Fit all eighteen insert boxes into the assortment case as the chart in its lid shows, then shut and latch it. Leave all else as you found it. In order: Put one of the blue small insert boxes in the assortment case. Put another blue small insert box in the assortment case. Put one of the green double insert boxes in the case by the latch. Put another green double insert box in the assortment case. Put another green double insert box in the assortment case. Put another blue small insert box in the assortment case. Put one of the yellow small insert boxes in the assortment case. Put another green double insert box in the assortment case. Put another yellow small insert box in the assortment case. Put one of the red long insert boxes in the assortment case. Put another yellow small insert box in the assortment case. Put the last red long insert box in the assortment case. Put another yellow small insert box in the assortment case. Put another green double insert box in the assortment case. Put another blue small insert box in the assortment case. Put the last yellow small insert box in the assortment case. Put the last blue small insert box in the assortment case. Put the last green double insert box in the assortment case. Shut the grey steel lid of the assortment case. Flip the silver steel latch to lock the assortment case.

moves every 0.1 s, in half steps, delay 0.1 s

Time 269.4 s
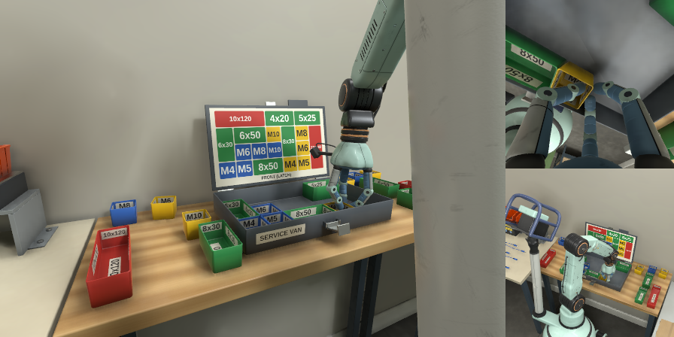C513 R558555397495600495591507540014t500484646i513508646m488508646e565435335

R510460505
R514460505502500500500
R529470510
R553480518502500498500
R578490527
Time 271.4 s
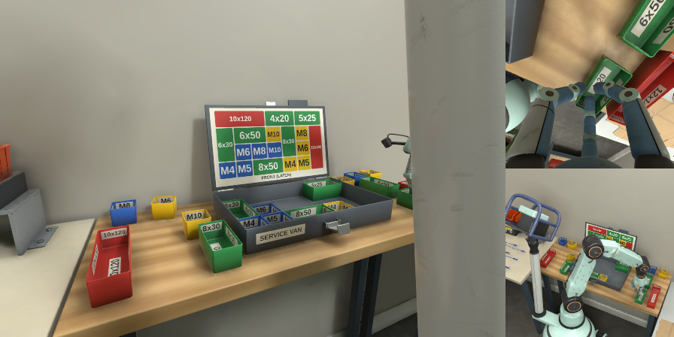C513 R614551415500600500591500541015t500485647i513508646m486508647e577441353

R500534500
R500530500500500498500t500506500i496497500m504497500
R500516500t500505500i495498500m505497500
R498508498t500500499i501500500
Ri501500500m505497500
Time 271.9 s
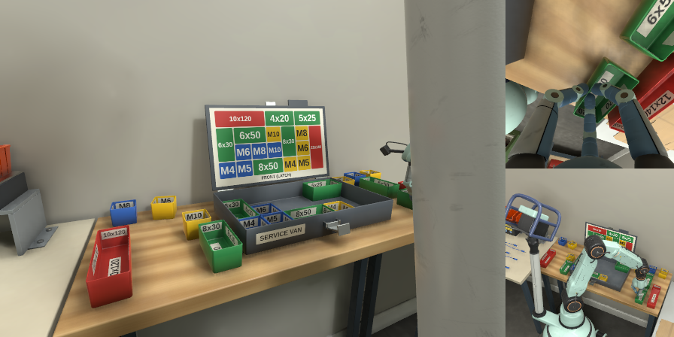C513 R614556415501600500591500541005t500490648i509506647m491506647e578442355

R500502500t500506497i495496497m505496497
R500496502t500515493i484490490m514491489
R500476500t500522488i476486482m522486481
R500454500t500523487i475484481m524484479
R498436500500494500500i477485481
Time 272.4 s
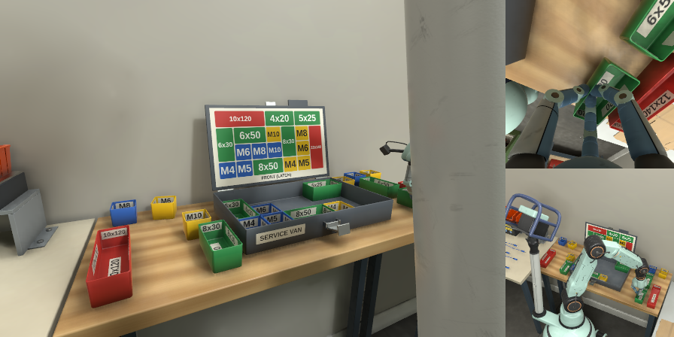C513 R613555415501600500591499541000t500491646i506505646m495505646e577442354

R496426502500488500500t500521487
R482440501500482500500m523484481
R464462503500474500500
R434478505500462500500
R408490506500450500500
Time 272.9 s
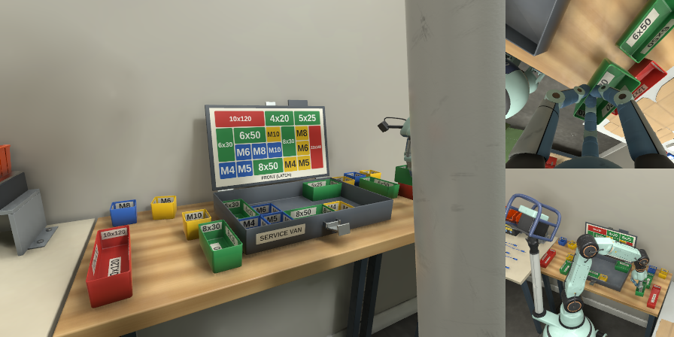C513 R609539415501600500585499553000t500492646i506505646m495505646e573438346

R390496508500442502500
R384498508500440502500
R384500508500440502500
R382500510500438502500
R382502510500438502500
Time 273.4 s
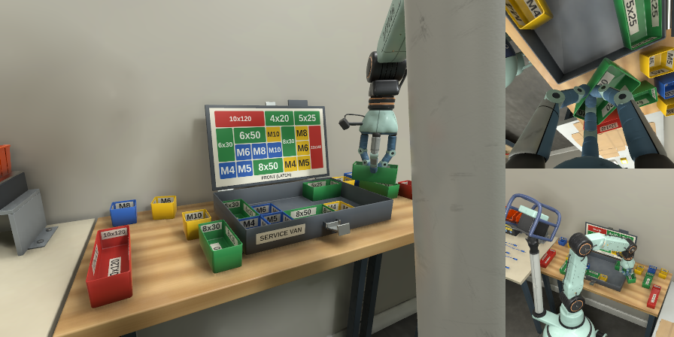C513 R580537417501600501546499589000t500492646i506505646m495505646e566436340

R384502508500440502500
R382500508500440502500
R384502508500440502500
R392506510500442502500
R404510509500448502500t499522486m522484481
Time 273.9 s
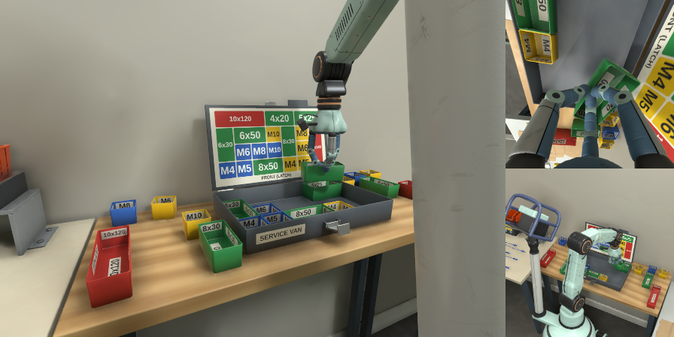C513 R548537420501600501490499599000t500492646i506505646m495505646e562437342

R434518505500462502500
R464522503500476502500
R486516501500490502500
hold
R500502500500500502500
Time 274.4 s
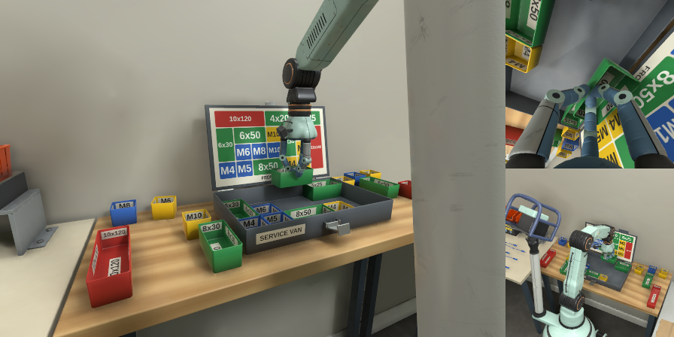C513 R532541421500600501459499591000t500492646i506505646m495505646e559440348

hold
hold
R502500498500498500500t499522486m521484482
R504504498500496502500
R504516498
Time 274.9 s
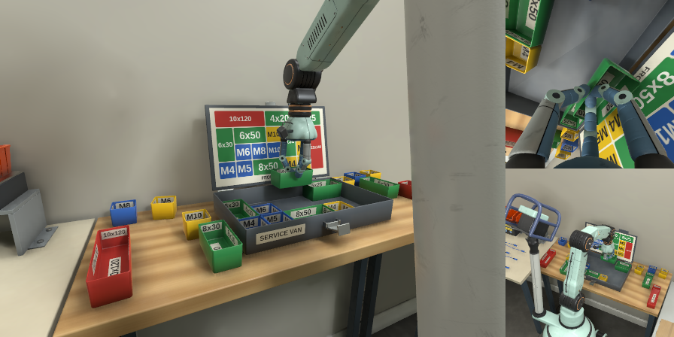C513 R532542421499600501459499591000t500492646i506505646m495505646e559440347

R502526500
R500532502
R500534502
R502534504t499522485
R502532506t499522486i478484482
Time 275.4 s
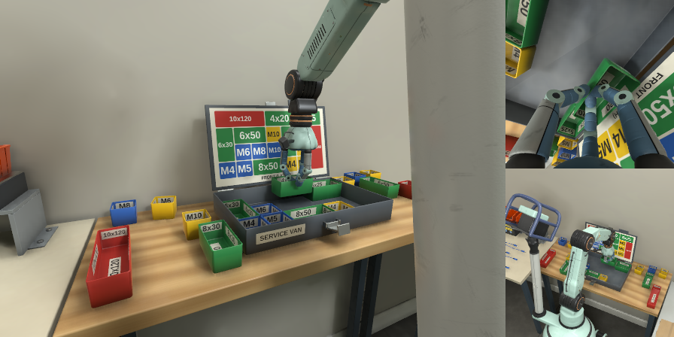C513 R533549421498600501458498591000t500492646i506505646m495505646e558441350

R500526504t499522486
R502520502t499522486
R502512502t499522486m521484483
Rt499522486
Rt499522486m520484483
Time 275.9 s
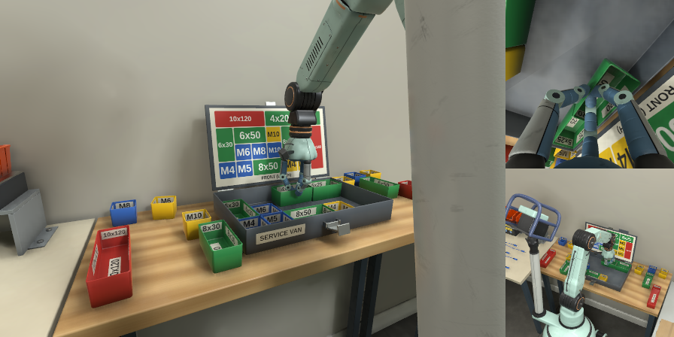C513 R533555421498600501458498591000t500492646i506505646m495505646e557443354

Rt498522486
R500500500t498522485
Rt498523485
Rt498522485
Rt498523485
Rt499520488i481486485m518486486
Rt499508496i491494495m508494495
R502500502t500499500i501500500m499500500
Rt500498500i503501500m497501500
Rt500496499i505502499m495502499
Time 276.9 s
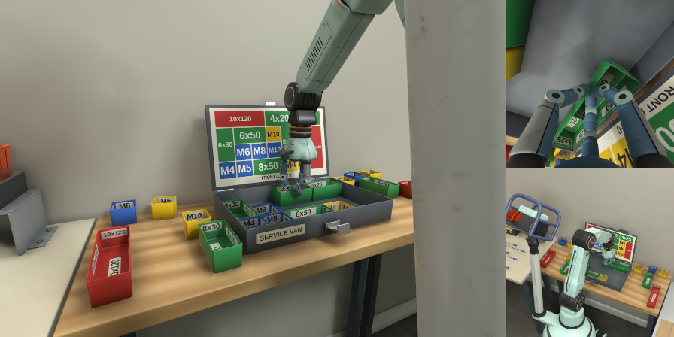C513 R533555421498600501458498591002t500491647i506506646m494506647e557443354

Rt500494499i506502500m493502500
Ri506501501
Ri503501501
hold
R498482504t500500501
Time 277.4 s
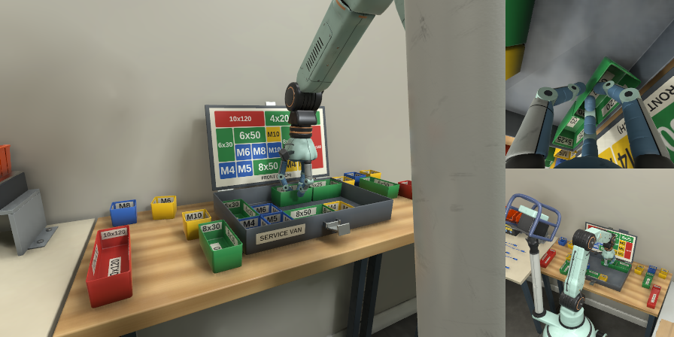C513 R533555422498600501458498591015t500484646i513508646m487508646e557443354

R497460508
R505456512500502498500
R519464513
R550476523500502500500
R581486536500504500500
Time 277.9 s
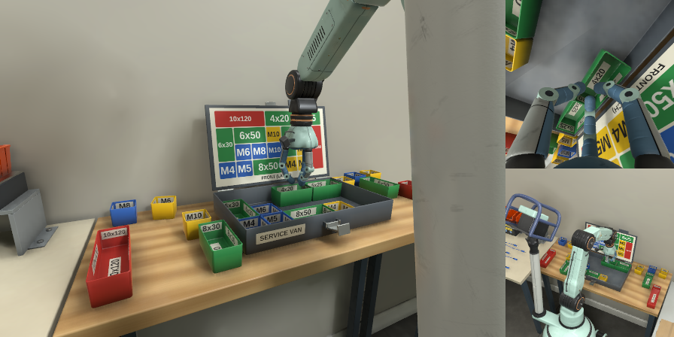C513 R535547424499600501459498591016t500484647i513508646m486508647e558441351

R602494547
R608500551500504500500
R610502550500504498500
R612500552500504498500
R610500556500504498500
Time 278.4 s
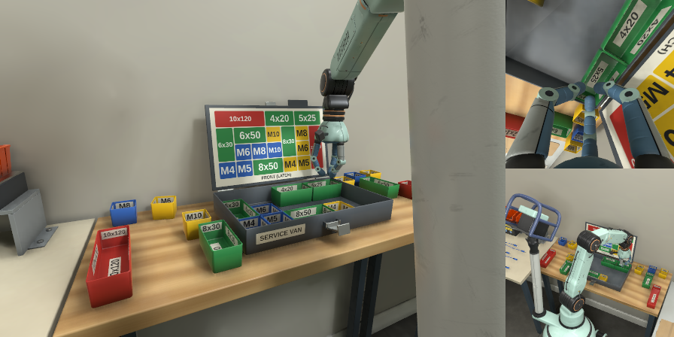C513 R562545436499600501462499592016t500484647i513508646m486508647e564444358

R607502561500504498500
R582502558500504498500
R554502554
R522500551502502498500
R491502545
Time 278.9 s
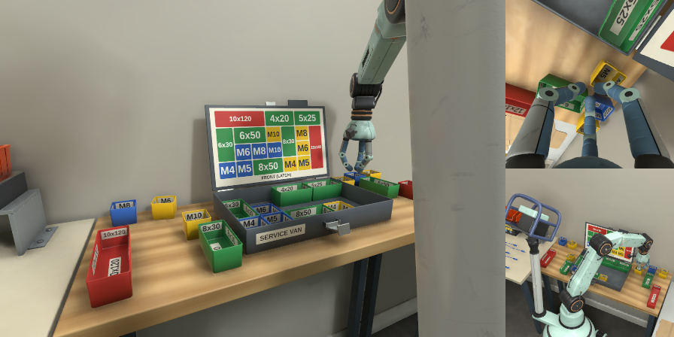C513 R586545452499600500465500594016t500484647i513508646m486508647e573452372

R465508541500502498500
R451514542
R458524533500502500500
R477532518
R490524507
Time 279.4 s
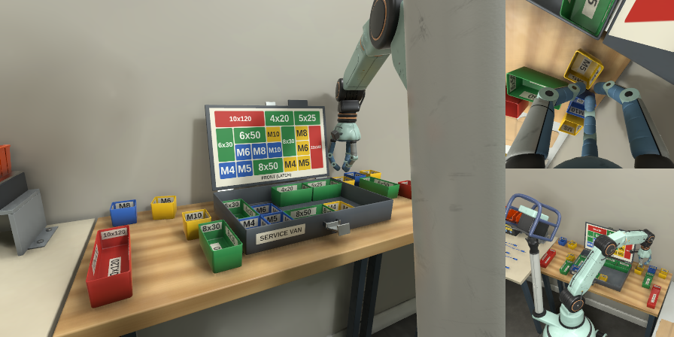C513 R579548463500600500466500594016t500484647i513508646m486508647e571460381

hold
hold
hold
R500516500t500506500i496497500m504497500
R498532498500502500500
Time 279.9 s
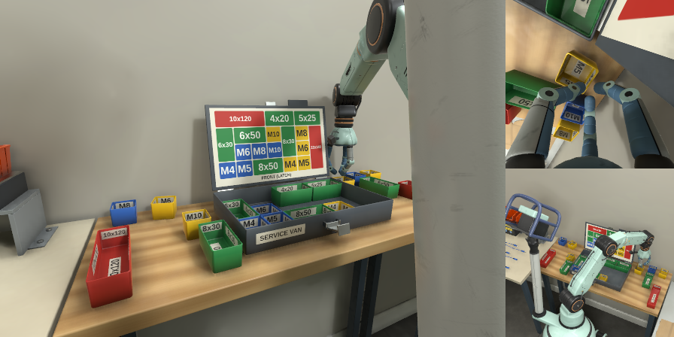C513 R577551464500600500467500594015t500484647i513508646m486508647e570462382

R498528498t500506500i496497500m504497500
R498514500t500506500i496497500m505497500
R500508500t500501499i500499500m505497500
R500504500t500500499i501500500m505497500
Rt500507497i495496497m505496497
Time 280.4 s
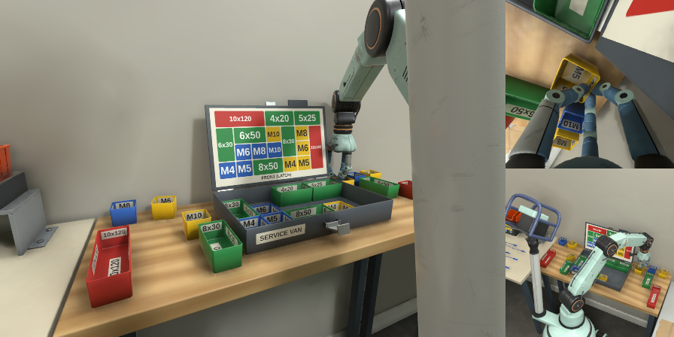C513 R577556464500600500467500595005t500489648i509506647m492506648e570463383

R500498500t500516493i484490491m514491490
R500476500t500522488i476486483m522486481
R500448500t500523485i476484480m524483478
R502430498t500522486
R504428494i477485481m523484480
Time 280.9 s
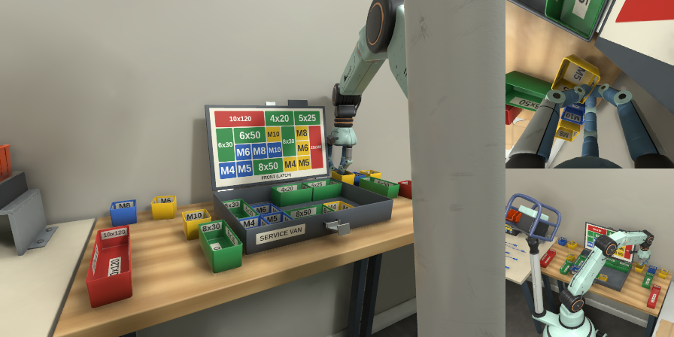C513 R577549464500600500467500595000t500492647i506505646m495505646e570461382

R511442479500498500500
R521462458
R533480429498496500500
R542490407
R537496397498496498500
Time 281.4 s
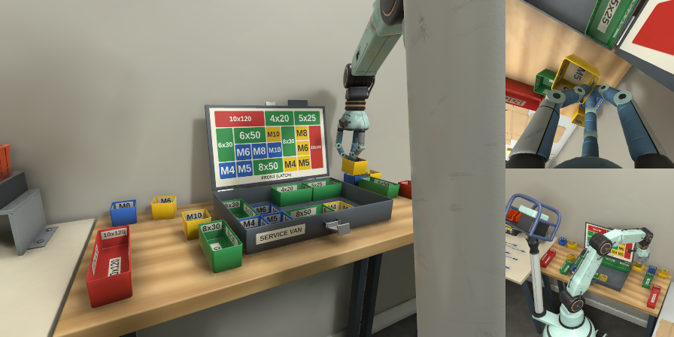C513 R583538451500600500465500594000t500492647i506505646m495505646e571452371

R523498396496496498500
R497500402
R473500408498498498500t500522486m522484481
R445498410496496498500
R428498413496496498500
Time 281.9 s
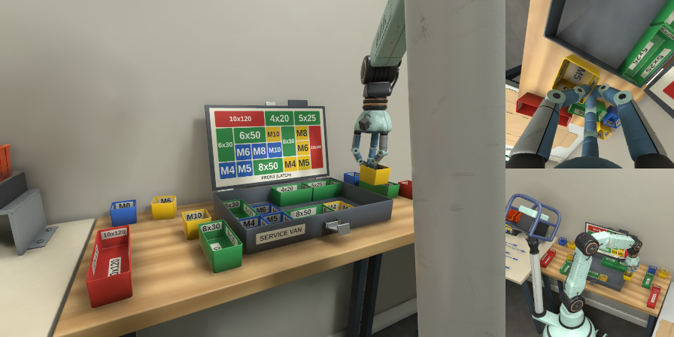C513 R583537424501600499463501593000t500492647i506505646m495505646e568439350

R420504419496496500500
R423510429496496500500
R444516452
R470522474498498500500
R487516491
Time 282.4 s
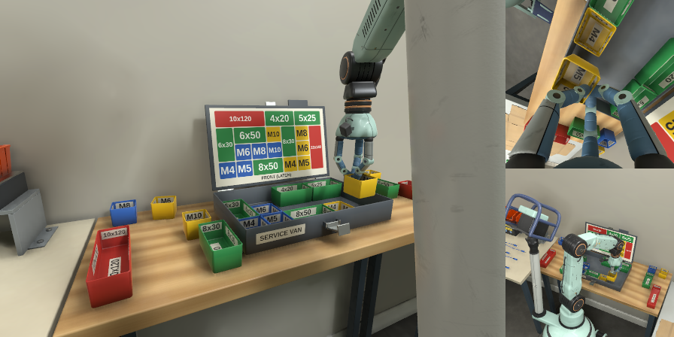C513 R565540406502600497460504591000t500492647i506505646m495505646e565434333

hold
hold
hold
R502502500496502502500
R502506498494502502500
R502516500496502500500
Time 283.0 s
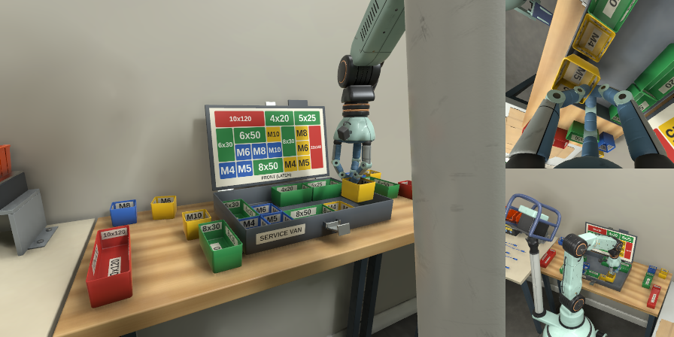C513 R564542405501600496460505591000t500492647i506505646m495505646e565435334

R500526500
R500532498
R500534496t500523485m521485482
R498534496
R498534494
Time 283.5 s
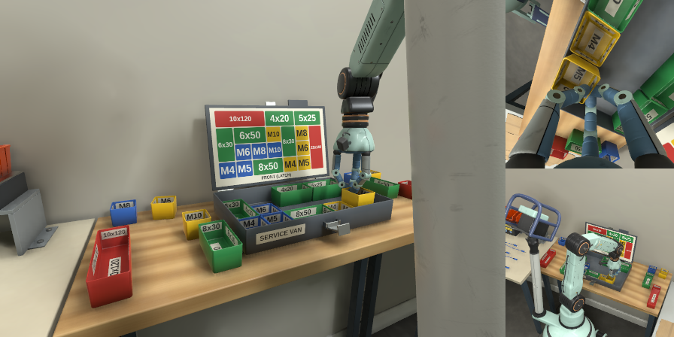C513 R564549404501600494460506592000t500492647i506505646m495505646e565436338

R498528496
R500518498
R500510498
hold
hold
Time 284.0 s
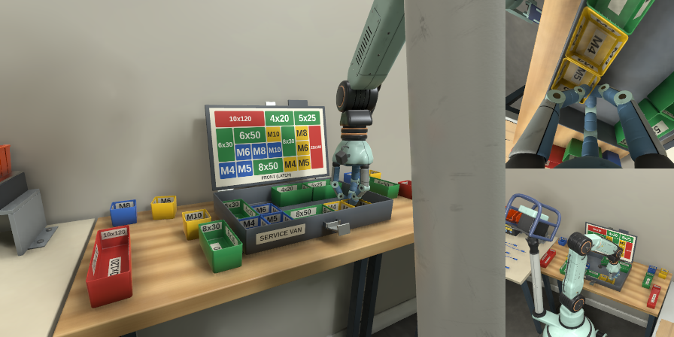C513 R564555404501600494460506592000t500492647i505505646m495505646e564437342

Rt500518490i482488487m517488488
Rt500506497i493496496m506496496
Rt500499500i501500500m499500500
Rt500497500i503501500m498501500
Rt500496500i504502500m496502500
Rt500493499i505502500m494502500
Ri505501501m494501500
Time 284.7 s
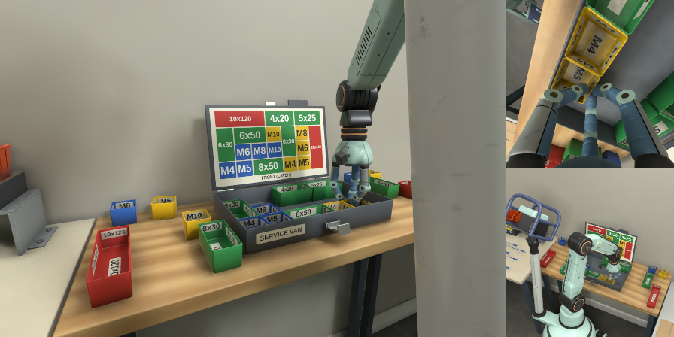C513 R564555404501600494460506592007t500488647i509507646m491508647e564437341

Rt500497500
R500496500
R498478506500496500500t500501500
R497462510500492500500i501500500
R505460510500486500500
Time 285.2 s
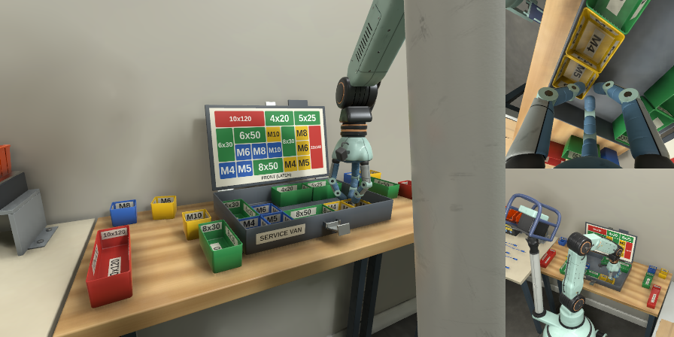C513 R563552404501600494459506591015t500484647i513508647m486508647e564436340

R519466511500476500500
R545476519502462502500
R568486529502450502500
R585494534502442502500
R595500537502436502500
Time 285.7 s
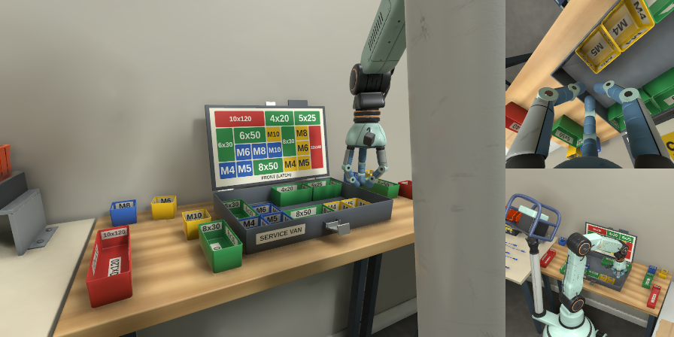C513 R575545410502600496431504572016t500484647i513508647m486508647e565436339

R599502539502434500500
R597500541502434500500
R597500541502432502500
R599502541502432502500
R599502539502434502500
